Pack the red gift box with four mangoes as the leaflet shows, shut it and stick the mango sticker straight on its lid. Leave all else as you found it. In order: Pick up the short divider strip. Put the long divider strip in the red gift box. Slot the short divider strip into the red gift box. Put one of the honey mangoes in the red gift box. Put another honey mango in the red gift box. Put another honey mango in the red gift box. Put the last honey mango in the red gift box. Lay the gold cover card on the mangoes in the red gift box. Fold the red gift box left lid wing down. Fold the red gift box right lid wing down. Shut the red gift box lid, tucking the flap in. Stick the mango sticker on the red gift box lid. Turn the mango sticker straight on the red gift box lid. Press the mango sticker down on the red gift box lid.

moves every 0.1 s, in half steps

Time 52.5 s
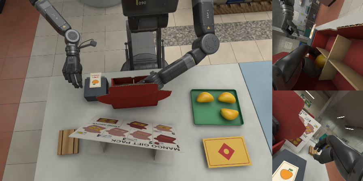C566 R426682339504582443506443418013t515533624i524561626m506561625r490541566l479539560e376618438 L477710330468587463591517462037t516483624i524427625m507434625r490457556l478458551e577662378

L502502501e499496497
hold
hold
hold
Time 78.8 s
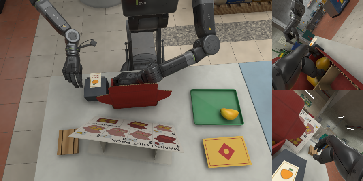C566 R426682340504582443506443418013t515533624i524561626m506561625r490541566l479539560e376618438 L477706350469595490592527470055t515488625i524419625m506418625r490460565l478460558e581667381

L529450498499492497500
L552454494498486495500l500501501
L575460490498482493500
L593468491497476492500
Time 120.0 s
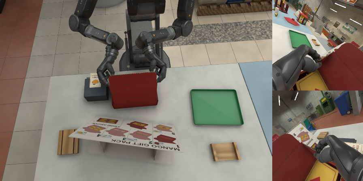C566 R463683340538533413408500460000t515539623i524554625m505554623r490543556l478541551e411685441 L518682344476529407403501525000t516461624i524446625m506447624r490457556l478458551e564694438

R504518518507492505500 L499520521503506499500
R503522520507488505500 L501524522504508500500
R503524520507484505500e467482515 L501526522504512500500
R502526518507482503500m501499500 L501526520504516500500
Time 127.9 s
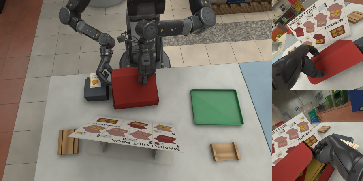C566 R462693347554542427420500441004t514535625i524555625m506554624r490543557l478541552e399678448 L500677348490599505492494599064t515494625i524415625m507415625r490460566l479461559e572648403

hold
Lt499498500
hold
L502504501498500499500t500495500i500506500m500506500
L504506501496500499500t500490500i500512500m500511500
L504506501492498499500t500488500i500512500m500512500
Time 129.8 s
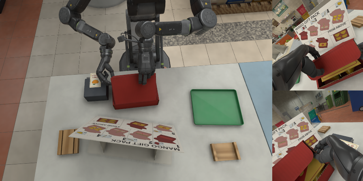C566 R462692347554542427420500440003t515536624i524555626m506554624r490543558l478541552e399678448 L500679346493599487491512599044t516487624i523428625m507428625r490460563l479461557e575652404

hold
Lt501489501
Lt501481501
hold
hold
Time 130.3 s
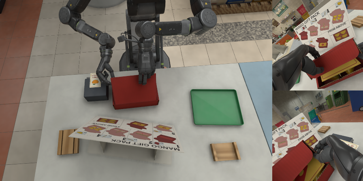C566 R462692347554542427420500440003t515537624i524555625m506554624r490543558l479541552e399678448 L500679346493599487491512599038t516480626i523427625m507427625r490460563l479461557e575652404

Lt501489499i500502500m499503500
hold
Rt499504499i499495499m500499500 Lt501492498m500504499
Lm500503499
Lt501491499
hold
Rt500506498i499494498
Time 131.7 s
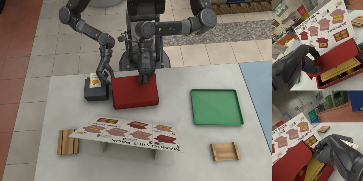C566 R462692347554542427420500440003t515536624i524555627m506553624r490543558l478541552e399678448 L500679346493599487491513599036t516478626i523427625m506427625r490460563l479461557e575652404

Rt500497500i500503499m500503500
Rt500497500m500503500
Rt500492500i500510499m500509500r500500502l501499502
Ri500509500m500510501r500500503l501498503
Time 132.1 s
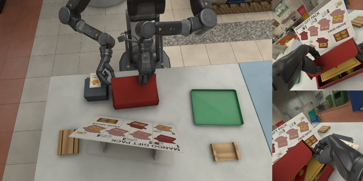C566 R462692347554542427420500440011t515532624i524560625m506558624r490543559l478541553e399678448 L500679346493599487491513599036t516478626i523427625m506427625r490460563l479461557e575652404

Rr500498505l500499502
Rr500498504l500500502
Rr500500502l500500502
Rm500501500r500500502
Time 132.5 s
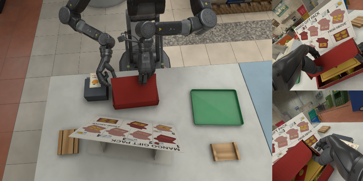C566 R462692347554542427420500440024t515527624i524566626m506566625r490541564l478540557e399678448 L500679346493599486491513599036t516478626i523427625m506427625r490460563l479461557e575652404

Rr500500502l500500502
R501496503
R495494507l500500502
R488490515r500499501
R477488521l501500501
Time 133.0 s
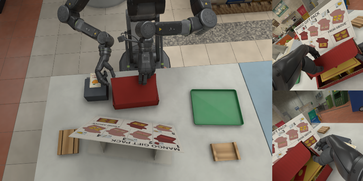C566 R461691348554542427420500440024t515527624i524566626m506566625r490541566l478540559e397676449 L500679346493599486491513599036t516478626i523427625m506427625r490460563l479461557e575652404

R465484525
R458482527499498504500e458454527
R458484527497498509500l500499500e456448526 L502502501498498499500
R462490528496496518500e462452527 L503506503496498500500
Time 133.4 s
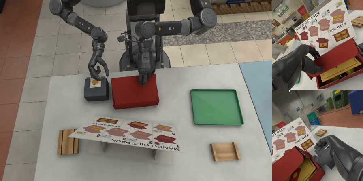C566 R451688354553544427420495440024t515527624i524566626m506566625r490540566l479539559e389668455 L500679346493599485490514599036t516478626i523427625m506427625r490460563l479461557e575651404

R468496529494494528500 L504510508492500499500
R476498530491492537500 L502516511487500500500
R484502532488490543500 L503520516482500497500
R489504536489490547500 L502526518477500498500
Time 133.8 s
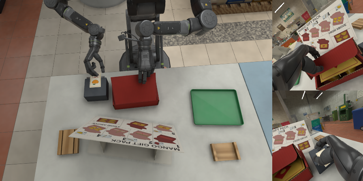C566 R446689361544552427429470436024t515527624i524566626m506566625r490540566l479539559e383661460 L500681348494596475491525596035t516477626i523427625m506427625r490460563l479461557e577654405

R491506537488490549500 L502528518477500498500
R489510536488490549500 L502530518477500498500
R489512536487488546500 L503532516475500497500e505520510
R489516534487488546500 L503534516475500497500
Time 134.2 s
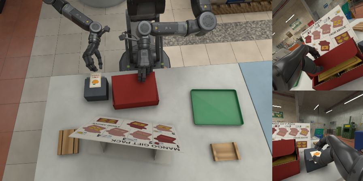C566 R442691369530558425450442435024t515527624i524566626m506566625r490540566l479539559e380656464 L500686352495590458492542590035t516477626i523427625m506427624r490460563l479461557e579659408

R487520534488490549500 L503532514475498497500
R488524532488490549500 L502532511477498498500
R488526532489490547500e493484506 L503528510480500497500
R490526528488490545500 L504524506484500498500
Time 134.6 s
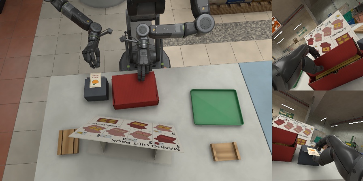C566 R439697376515560421478424439024t515527624i524566626m506566625r490540566l479539559e379652467 L500691354497583444493556583035t516477626i523427625m506427625r490460563l479461557e579664410

R490524522488490543500 L503518503489500500500
R493522512491490537500 L504512500494498500500
R496516500494494528500 L503506497
R496512492497496518500
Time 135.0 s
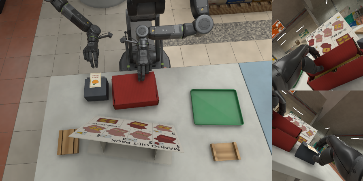C566 R437701378505557418501418443024t515527624i524566626m506566625r490540566l479539559e379652468 L500693355497580440492560580035t516477626i523427625m506427625r490460563l479461557e579666411

R500504487499498508500
R502500488499500504500
R503498493
hold
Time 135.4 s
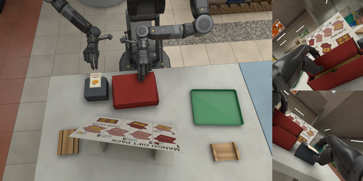C566 R436701376504556417504417444024t515527624i524566626m506566625r490540566l479539559e379653467 L500693355497580440492560580035t516477626i523427625m506427625r490460563l479461557e579666411

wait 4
R503500497
hold
hold
hold
L503504497t500496500i500501500m500502500
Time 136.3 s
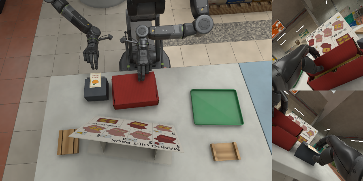C566 R437702376504556417504417444024t515527624i524566626m506566625r490540566l479539559e379653467 L500693355497580440492560580035t516477626i523427625m506427625r490460563l479461557e579666411

L504504500t500501500i500501500m500501500
L504504501503500499500i500499500m500499500
L504506501t500501500i500498500m500498500
L503504503504498501500t500501500i500498500m500498500
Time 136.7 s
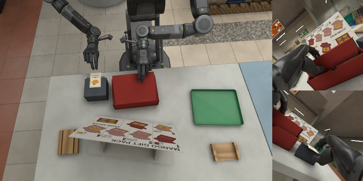C566 R437702376504556417504417444024t515527624i524566626m506566625r490540566l479539559e379653467 L500693356497581441493559581040t516480627i524425626m507424625r490460563l479461557e579666411

L502504505t500502500i500497500m500497500
L502504505t499509498i500492500m500491500r500500501l500500501
L502504505503500499500t499515497i500486499m499484500r500500502
L502506507504500500500t499514497i500486499m499485500l500500502
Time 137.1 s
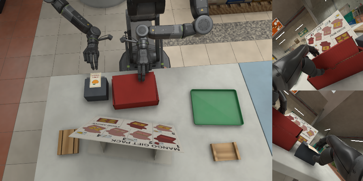C566 R437702376504556417504417444024t515527624i524566626m506566625r490540566l479539559e379654467 L500694357497582443492557582057t516488625i524416626m507415625r490460564l479461558e579667412

L501508509t499505499i500495500m500494500e496498499
L500512511504500501500t500498500i500502500m500503500r500500501
L501516509504500501500i500506500m500506500
L501522509506500500500i500506500m500506500
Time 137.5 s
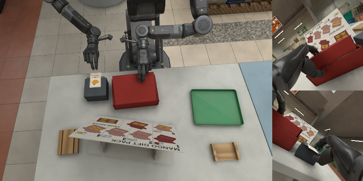C566 R437702376504556417504417444024t515527624i524566626m506566625r490540566l479539559e379653467 L500697358497583445491555583068t515492624i524410625m506409625r490460566l478461559e579667412

L500526511508500501500t500499500i500507500m500506500
L501526509508500501500m500506500
L500524506508500501500i500506500m500506500
L500520504508500501500m500506500
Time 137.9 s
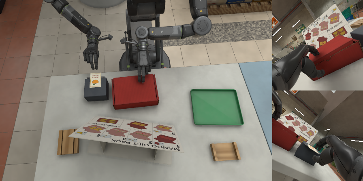C566 R437702376504556417504417444024t515527624i524566626m506566625r490540566l479539559e379653467 L499702360496586449491550586062t515491624i524416625m506412625r490460566l478461559e578669413

L500516504506500500500m500506500
L501512503504500500500i500502501
L502508501i500500501m500505499
L502504501502500501500i500498500
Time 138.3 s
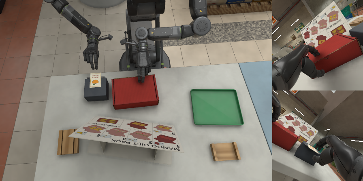C566 R437702376504556417504417444024t515527624i524566626m506566625r490540566l479539559e379653467 L499704361497587451491548587060t515491624i524418626m506413625r490460566l478461559e578670414

Li500497499
hold
Li500499500
Lm500504500
R501500496 L502496501t500494500i500506500m500506500
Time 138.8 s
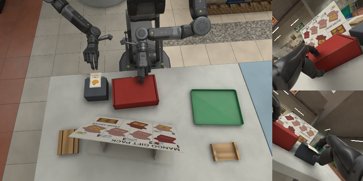C566 R437702376504556417504417444024t515527624i524566626m506566625r490540566l479539559e379653467 L499705361496587452491548587061t515491624i524415625m506414625r490460566l478461559e578671414

R501500492 L504490501m500505500
R501502485 L504476501i500505500m500505500e503486491
R503502482 L502460501501502503500t500496500i500505500m500505500e503480486
R503502475 L504450495502504505500t500496500i500505500m500505500e510478489
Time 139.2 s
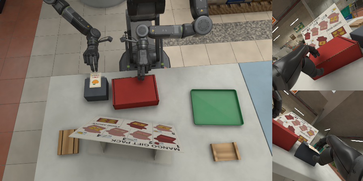C566 R437703372504556417504417444024t515527624i524566626m506566625r490540566l479539559e380655466 L499699361495588452491547588047t515484624i524423625m506421625r490460566l478461559e579668413

R502502471 L509448488505506510500i500505500m500505500e524478492
R502500471 L515456476508512518500t500496500i500505500m500505500e544478497
R503500475 L521468461510518525500i500504500m500504500e563480504
R503498480 L526476448512522532500t499496500i500504500m500504500e572482512
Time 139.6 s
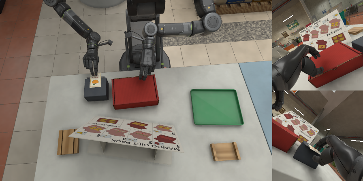C566 R437703366504556417504417444024t515527624i524566626m506566625r490540566l479539559e381658465 L501691355478589459494541591037t516480624i524429625m506427625r490460566l478461559e587664412

R504498489 L528486442514526537500t499497500i500504500m500504500e573482516
R502498494 L529494440513526539500t500496500i500504500m500504500e566484518
R501498498 L527496440513526539500t500496500i500504500m500504500e554482516
L525498443513524539500t500496500i500504500m500504500e540480508
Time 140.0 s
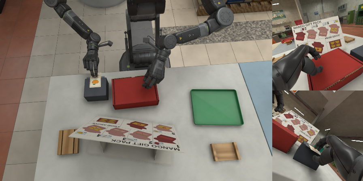C566 R437703365504556417504417444024t515527624i524566626m506566625r490540566l479539559e382659464 L506690343449582475502531595028t515476624i524434625m506432625r490460566l478461559e601660415

L523502451513522535500t500496500i500504500m500504500
L518504462511516528500t500496500i500504500m500504500
L514500473508510520500t500496500i500504500m500504500
L509500486504506512500t500496500i500504500m500504500
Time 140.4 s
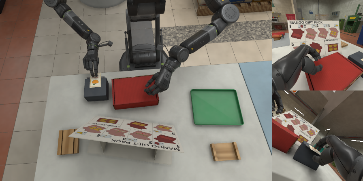C566 R437703365504556418504417444024t515527624i524566626m506566625r490540566l479539559e382659464 L508690336433573487507524597018t515471624i524439625m506437625r490460566l478461559e605655415

Lt500496500i500505500m500504500
Lt500496500i500505500m500504500
Lt500496500i500505500m500504500
Lt500496500i500505500m500505500
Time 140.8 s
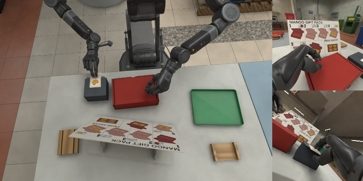C566 R437703365504556418504417444024t515527624i524566626m506566625r490540566l479539559e382659464 L508690336432572487507524597008t515466624i524445625m506442625r490460566l478461559e605654415

Lt500496500i500505500m500505500
L502498501t500496500i500504500m500505500
Lt500496500m500505500
R501496503 L501498498t500496500
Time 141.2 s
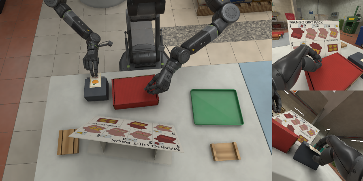C566 R437703365504556418504417444024t515527624i524566626m506566625r490540566l479539559e382659464 L508690336432572487507524597000t515462624i524449626m506448625r490460566l478461559e605654415

Lt500495500
L502498501t500499500i499501500
Lt501490496i498506498m499505497r500500499l500500499
Lt502477490i496512495m499511494r500500497l501500497
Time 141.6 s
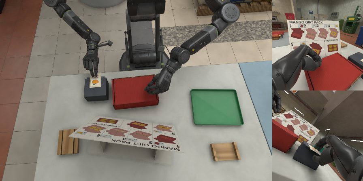C566 R437703365504556418504417444024t515527624i524566626m506566625r490540566l479539559e382659464 L508690336432572487507524597000t515459624i523450626m506450625r490460566l478461559e605654414

Rt500503500i500497500m500497500 Lt503475488i497512494m499512493
Rt500505500i500494500m500495500 Lt502485494i498508497m499507497r500500497l501499497
Rm500495500 Lt500495498i500503499m499502500r500500497l501499497
Rt500504500i499494500m500495500 Lt500501500i499501500m502498501r500500497
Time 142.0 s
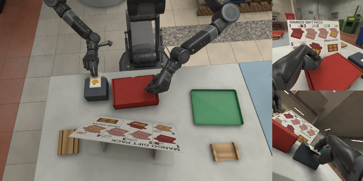C566 R437703365504556418504417444015t515532624i524561626m506562625r490540566l479539559e382659464 L508690336432572487507524597000t516457623i524450626m505452624r490460561l479460555e605654414

Rt500504500i499494500m500495500 Lm500499500r500500497l500500498
Rt500504500i500494500m500495500 Lm500499500r500499498l499499499
Rt500504500i500499500m500495500
Rt500504500i500500499m500500499 Lr500499500l500500501
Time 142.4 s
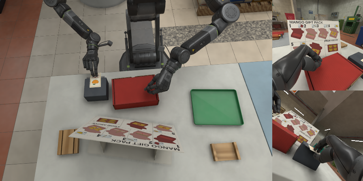C566 R437703365504556417504417444006t515536624i524558626m506558626r490540566l479539559e382659464 L508690336432572487507524597000t516458623i524450626m505451624r490459559l478459553e605654414

Rt500504500 Lr500500501
Rt500505500
Rt500505500
Rt500503499i499498500m500499500
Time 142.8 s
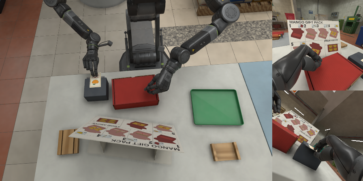C566 R437703365504556417504417444002t515542624i524558625m506559625r490540566l479539559e382659464 L508690336432572487507524597000t516458623i524450626m505451624r490459560l478460554e605654414

Rt501505498i499496499m500497499r500501498l500501499
R503494503t501505498i499494499m500495499l500501498
R502490505r500500497
R502482507t500505498r500500497l501500498 Lm500501500
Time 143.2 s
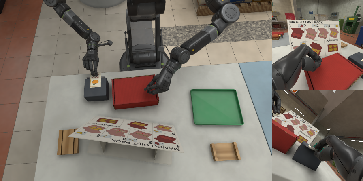C566 R437702365504556418504417444000t516543624i524556626m506557625r490540564l478540557e381658464 L508690336432572487507524597000t516458623i524450626m505451624r490459560l478460554e605654414

R502472511t500507497i499495498m500496498l501500498
R503460514t500508497i499494498m500495498r500501498
R501452513500498500500t501509497r500501498l500501498
R502446507t501510497i499494498m499494498
